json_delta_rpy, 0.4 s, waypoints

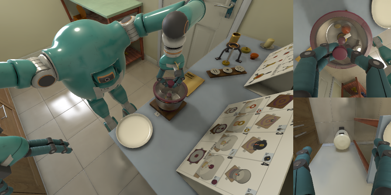R 427 -368 1053, 0 0 -100, 0 100 0, 126, tips 0 -75 146, 12 74 147, -12 74 147. L 458 128 1016, 3 0 -100, -62 -78 -2, 12, tips 0 14 144, 12 -15 145, -12 -16 146. Base. Camera 683 -198 1422, -47 40 -79, 69 72 -5

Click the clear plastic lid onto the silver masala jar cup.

{"right": {"position": {"x": -0.2, "y": -0.1, "z": -0.1}}, "left": {"position": {"x": -0.3, "y": -0.2, "z": -10.0}, "rotation": {"roll": 0.2, "pitch": 0.0, "yaw": 0.0}, "grip": 0.00, "thumb": {"thumb_x": 0.0, "thumb_y": -19.2, "thumb_z": -8.5}, "index": {"index_x": 0.0, "index_y": 16.0, "index_z": -6.9}, "middle": {"middle_x": 0.0, "middle_y": 21.5, "middle_z": -9.1}}, "base": {"forward": 0.0, "left": 0.1, "turn_left": 0.0}}
